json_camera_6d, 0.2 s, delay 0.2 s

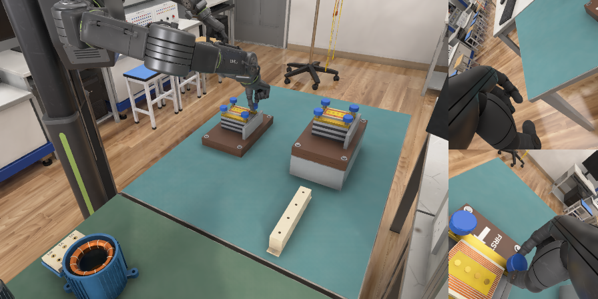R 100 -149 1073, 4 81 58, 56 -50 66, 11, tips 12 23 105, 14 54 105, 5 38 59, -8 34 53, -18 34 47. L -32 -442 1364, 4 81 58, -96 -13 25, 16, tips 14 -20 90, 14 -59 92, 5 -36 62, -8 -34 55, -18 -33 50. Base. Camera 617, -3 -81 -58
{"right": {"position": [0.100, -0.149, 1.073], "rotation": [-0.830, -0.299, 0.472, 0.557, -0.498, 0.664], "gripper": 0.011, "thumb": [0.012, 0.023, 0.105], "index": [0.014, 0.054, 0.105], "middle": [0.005, 0.038, 0.059], "ring": [-0.008, 0.034, 0.053], "little": [-0.018, 0.034, 0.047]}, "left": {"position": [-0.032, -0.442, 1.364], "rotation": [-0.276, 0.568, -0.775, -0.960, -0.132, 0.245], "gripper": 0.016, "thumb": [0.014, -0.020, 0.090], "index": [0.014, -0.059, 0.092], "middle": [0.005, -0.036, 0.062], "ring": [-0.008, -0.034, 0.055], "little": [-0.018, -0.033, 0.050]}, "base": [0.000, 0.000, 0.000]}

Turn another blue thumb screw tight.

{"right": {"position": [0.100, -0.148, 1.073], "rotation": [-0.829, -0.300, 0.472, 0.558, -0.497, 0.664], "gripper": 0.018, "thumb": [0.012, 0.018, 0.104], "index": [0.015, 0.059, 0.105], "middle": [0.005, 0.038, 0.058], "ring": [-0.008, 0.034, 0.053], "little": [-0.018, 0.034, 0.048]}, "left": {"position": [-0.032, -0.442, 1.364], "rotation": [-0.276, 0.568, -0.775, -0.960, -0.132, 0.245], "gripper": 0.015, "thumb": [0.014, -0.019, 0.090], "index": [0.014, -0.059, 0.092], "middle": [0.006, -0.036, 0.062], "ring": [-0.008, -0.034, 0.055], "little": [-0.018, -0.033, 0.049]}, "base": [0.000, 0.000, 0.000]}
